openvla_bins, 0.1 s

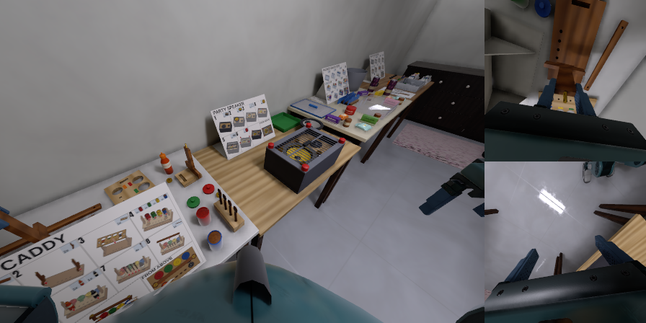R 474 107 359, 0 74 67, -100 -3 3, 110. L -584 137 388, 0 74 67, -72 -46 51, 35. Base. Camera 604, 0 -74 -67

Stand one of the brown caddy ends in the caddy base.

128 128 128 128 128 128 255 112 137 117 128 127 127 0 128 128 128
